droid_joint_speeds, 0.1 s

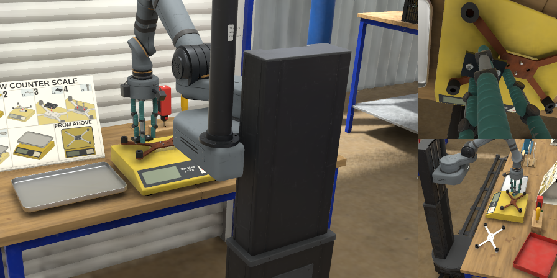R joints -40 39 45 112 -8 27 -64, 530 104 130, 0 -1 -100, 87 -50 0, 48. Torso joints 869. Base. Camera -965 716 768, 80 -46 -37, -49 -87 3

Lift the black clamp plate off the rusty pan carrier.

[-0.12, -0.08, 0.25, -0.12, 0.04, -0.15, 0.24, 0.70, 0.000, 0.000, 0.000, 0.00]
